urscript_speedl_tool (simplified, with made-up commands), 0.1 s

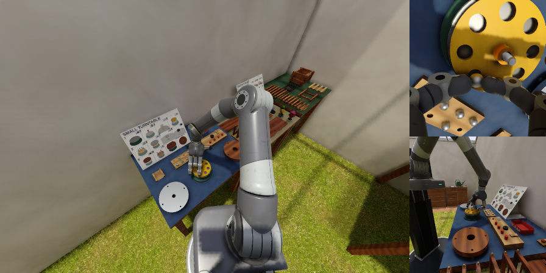R -55 832 492, -2 98 -21, -10 -21 -97, 11, tips 0 -20 158, 30 96 176, 0 15 160, -30 94 176. Base. Camera 1703, 0 75 66, 100 0 0

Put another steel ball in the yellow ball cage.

speedl(in_tool([0.000, 0.000, 0.000, 0.00, 0.00, 0.00]), a=5)
rq_move(231)
set_thumb([0.000, -0.011, 0.000])
set_index([0.000, 0.000, 0.000])
set_middle([0.000, 0.010, 0.000])
set_ring([0.000, 0.000, 0.000])
set_base([0.000, 0.000, 0.00])
